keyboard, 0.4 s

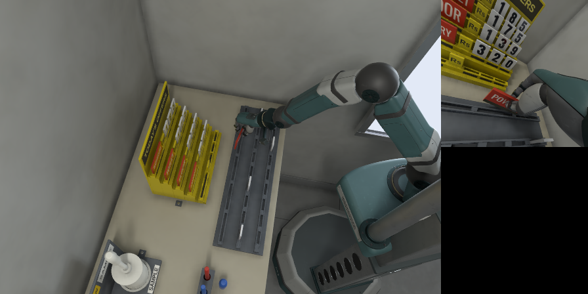R 112 1169 679, -12 99 -2, -80 -9 59, 0, tips 16 40 124, 17 56 125, 7 43 68. Base. Camera 1245, 2 88 47, 100 -3 0

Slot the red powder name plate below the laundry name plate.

> a29 r22 s69 i2 q6 j8 middle 0 0 -3
